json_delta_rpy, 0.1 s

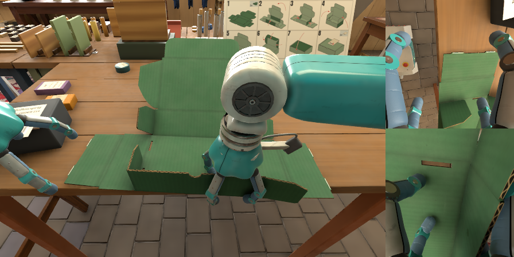R 357 -69 14, 1 0 -100, -74 68 0, 73, tips 0 -46 123, 40 0 123, 0 40 123, -37 0 122. L 352 262 94, 26 2 -96, 67 72 19, 119, tips 0 66 124, 66 0 124, 0 -66 124, -67 0 124. Base. Head 0 42. Camera 158 0 335, 74 0 -67, 0 -100 0

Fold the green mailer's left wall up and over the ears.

{"right": {"grip": 0.56}, "left": {"position": {"x": 17.2, "y": -3.1, "z": -2.7}, "rotation": {"roll": 0.7, "pitch": -1.2, "yaw": -0.3}, "grip": 0.80, "thumb": {"thumb_x": 0.0, "thumb_y": -1.9, "thumb_z": -0.5}, "index": {"index_x": -3.6, "index_y": 0.0, "index_z": -0.6}, "middle": {"middle_x": 0.0, "middle_y": 3.8, "middle_z": -0.4}, "ring": {"ring_x": 4.1, "ring_y": 0.0, "ring_z": -0.3}}}
